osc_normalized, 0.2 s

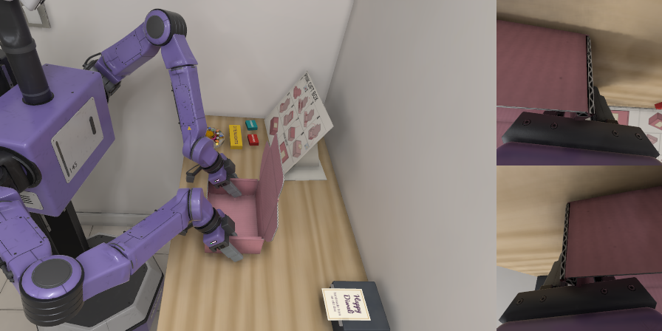R 581 -105 26, 59 5 -80, -19 98 -8, 40. L 536 125 24, 56 17 -81, -19 98 7, 40. Base. Camera 623 -639 840, -5 73 -68, 98 16 10

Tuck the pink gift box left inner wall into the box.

[-0.003, -0.004, 0.062, 0.000, 0.000, 0.000, 0.42, 0.000, 0.002, 0.062, 0.002, 0.005, 0.001, 0.43, 0.000, 0.000, 0.000]
